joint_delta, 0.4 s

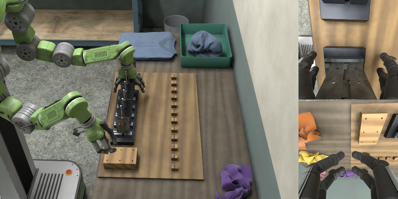R joints 22 -14 77 68 62 -138 -55, 535 -343 229, 43 0 -90, 0 100 0, 14, tips 18 -15 146, 18 15 147, -18 15 147, -18 -15 146. L joints -2 0 65 39 130 129 -45, 557 194 71, 2 7 -100, 100 0 2, 126, tips 19 74 146, 18 -74 147, -18 -74 146, -18 74 147. Torso joints 741. Base. Camera 751 -1300 1369, -4 73 -68, 100 5 -2

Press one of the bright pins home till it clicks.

R498505499495499499501501i500501500m500500500r500499500 L500502500491493507495500t500500500i500501500m500500500r500500500 T499 B500500500
